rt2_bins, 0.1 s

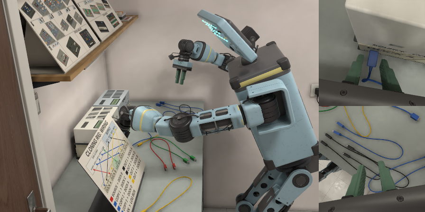R 438 -391 223, 20 23 -95, 75 -66 -1, 26. L 733 90 50, 47 -1 -88, -2 -100 0, 33. Base. Camera 277 1650 900, 13 -92 -37, -99 -12 -5

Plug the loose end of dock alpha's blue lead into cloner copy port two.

0 133 129 124 126 130 116 195 124 128 134 128 128 128 179 128 128 128
